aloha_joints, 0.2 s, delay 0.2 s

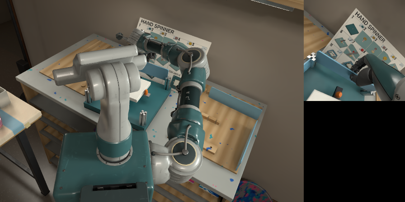R joints 104 20 -116 61 71 -68 81, 752 -151 996, 4 -4 -100, 83 -55 6, 0, tips 15 38 124, 24 52 125, 6 53 125, -10 42 56, -22 42 51. Torso joints 670. Base. Camera -275 -7 1708, 72 -14 -68, -11 -99 9
[1.820, 0.351, -2.028, 1.070, 1.241, -1.192, 1.417, 0.00, 0.015, 0.038, 0.124, 0.024, 0.052, 0.125, 0.006, 0.053, 0.125, -0.010, 0.042, 0.056, -0.022, 0.042, 0.051, 0.670, 0.000, 0.000, 0.000]

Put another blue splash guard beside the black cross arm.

[1.774, 0.342, -2.068, 1.070, 1.216, -1.140, 1.469, 0.00, 0.017, 0.052, 0.119, 0.022, 0.045, 0.123, 0.005, 0.046, 0.122, -0.010, 0.042, 0.056, -0.022, 0.042, 0.051, 0.670, 0.000, 0.000, 0.000]
